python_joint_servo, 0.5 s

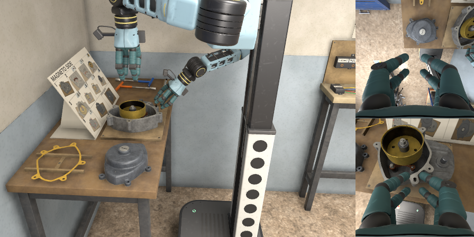R joints -43 6 -31 120 -40 -39 123, 306 -65 937, 70 13 -70, 17 -98 0, 17, tips 19 -17 131, 19 17 131, -19 16 131, -19 -17 131. L joints 129 87 -121 132 -83 95 -45, 345 318 1207, 0 0 -100, 0 -100 0, 23, tips 18 20 131, 19 -19 131, -19 -20 131, -19 20 131. Torso joints 898. Base. Camera 157 1164 1520, 5 -88 -47, -100 -6 0
right.servo_j([-0.754, 0.105, -0.546, 2.103, -0.705, -0.675, 2.150])
right.gripper.move(0.017)
right.move_thumb(0.019, -0.017, 0.131)
right.move_index(0.019, 0.017, 0.131)
right.move_middle(-0.019, 0.016, 0.131)
right.move_ring(-0.019, -0.017, 0.131)
left.servo_j([2.252, 1.521, -2.108, 2.299, -1.449, 1.658, -0.792])
left.gripper.move(0.023)
left.move_thumb(0.018, 0.020, 0.131)
left.move_index(0.019, -0.019, 0.131)
left.move_middle(-0.019, -0.020, 0.131)
left.move_ring(-0.019, 0.020, 0.131)
torso.move(0.898)
base.move(0.000, 0.000, 0.000)

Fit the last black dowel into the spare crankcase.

right.servo_j([-0.589, 0.314, -0.498, 2.257, -0.298, -0.948, 1.872])
right.move_middle(-0.019, 0.017, 0.131)
right.move_ring(-0.019, -0.017, 0.132)
left.servo_j([2.252, 1.515, -2.108, 2.298, -1.446, 1.657, -0.789])
left.move_thumb(0.018, 0.019, 0.131)
left.move_index(0.019, -0.020, 0.131)
